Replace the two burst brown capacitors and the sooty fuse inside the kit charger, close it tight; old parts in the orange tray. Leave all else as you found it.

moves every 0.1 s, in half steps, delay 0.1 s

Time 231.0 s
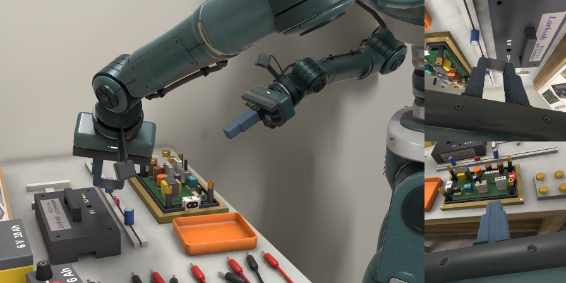C518 R510587543423547456450500587000e604557621 L462588479482586547402482495025e520508406

L496504570470520514500
L496504570470520514500e448520553
L496502570468520513500
L494500569468520513500
L494500569471520512500
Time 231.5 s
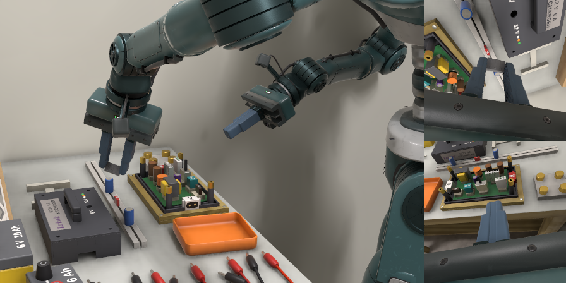C518 R510587543423547456450500587000e604557621 L461589497478594525406473519025e507514421

L495500571471522512500
L495500571470522514500
L496502570470520514500
L496500570470520514500
L496500570471520512500
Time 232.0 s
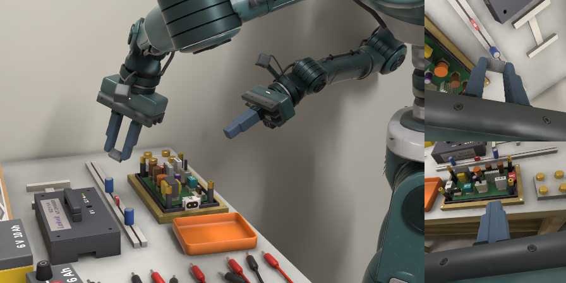C518 R510587543423547456450500587000e604557621 L459589516469595504415471545025e495518444

L495498571470520511500
L495498571470520511500
L495498571470522514500
L495498571470522514500
L495500571471520512500
